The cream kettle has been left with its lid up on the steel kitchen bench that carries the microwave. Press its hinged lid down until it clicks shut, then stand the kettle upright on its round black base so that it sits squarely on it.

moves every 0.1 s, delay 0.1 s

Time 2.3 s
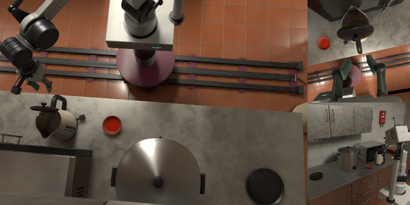C579 R381766318497597476401500514042e470692426

R497518474
R495523465
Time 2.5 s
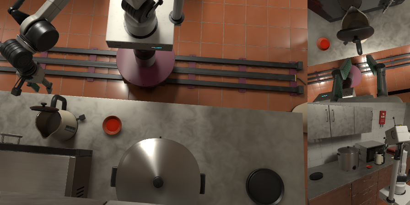C579 R381767316497597476401500514042e469692424

R495522460501500500500
R495516459502499500500
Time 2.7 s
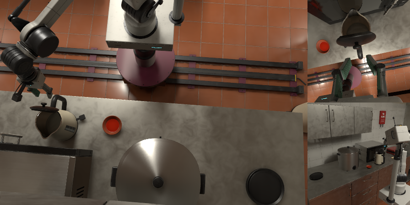C579 R380771311497597476401500514042e466692421

R495513461
R495513462502500500500
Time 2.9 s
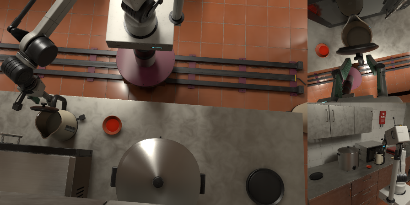C579 R380774303497597477401500514042e462694415

R495518465502500500500
R496523468503500500500
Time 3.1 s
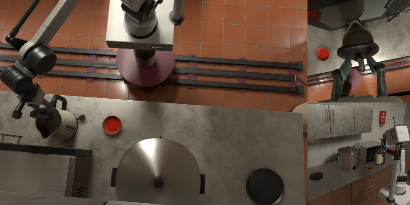C579 R379776297497598478401500514042e458695410

R496528474503500499500
R497529479
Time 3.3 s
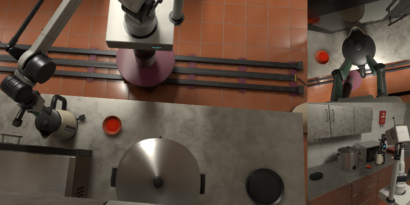C579 R378780291497598480401500514042e455697404

R498526486502500500500
R499520491501500500500
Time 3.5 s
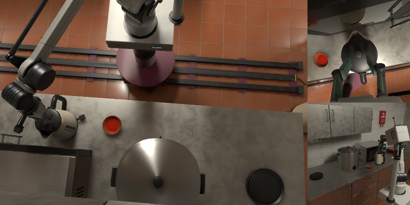C579 R377785287498598482401500514042e452699400

R500516496
R499513498
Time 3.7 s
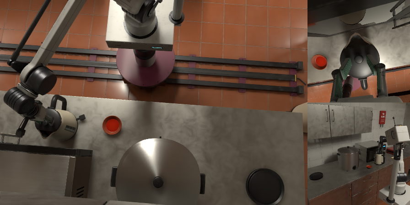C579 R377789285498598483401500514042e451700397

R500509499
hold
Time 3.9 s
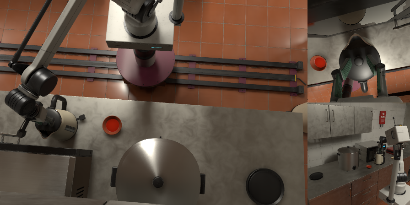C579 R377791285497598483401500514042e451700397

hold
hold
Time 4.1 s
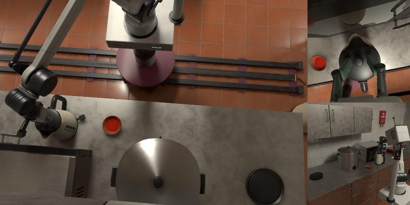C579 R377791285497598483401499514042e451701396

R501499501500500499504
R501492506
R503487521502500499500
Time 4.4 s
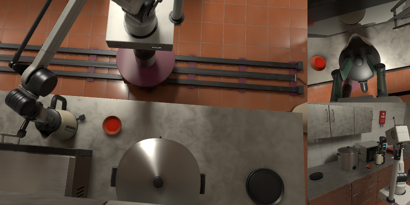C579 R377791285497599483401500514042e451701396

R505487538504500499500
R507494549505500499500
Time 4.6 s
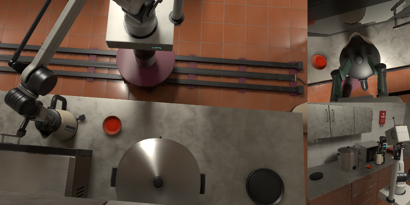C579 R377789287498599484401500514047e452700398

R508504551505500499500
R506510543
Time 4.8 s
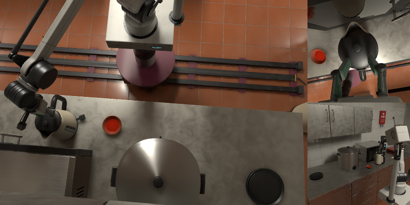C579 R378787295498599486401500514047e454698403

R504512531
R502509516
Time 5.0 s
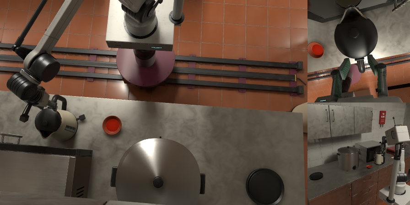C579 R380789303499599488401500514047e457696408

R501505507501500500500
hold
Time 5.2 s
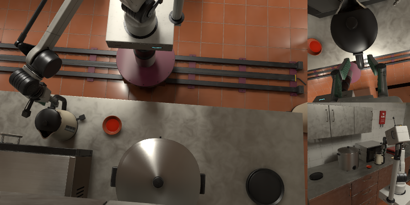C579 R380791307499599489401500514047e458695409

hold
hold
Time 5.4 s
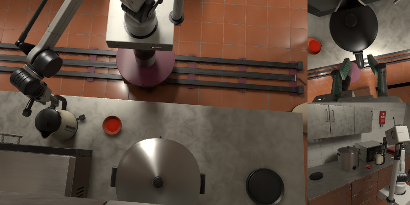C579 R380791308499599489401500514047e458695410

R500508500
R500516499
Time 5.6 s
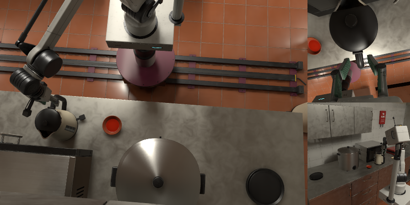C579 R380791308499599489401500514047e458695410

R500526499
R499532498
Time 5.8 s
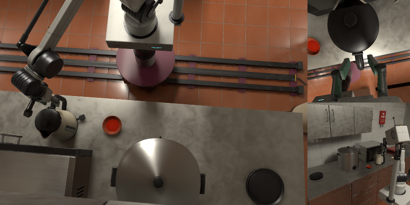C579 R380794307499599489401500514047e457696409

R499530498
R499525497
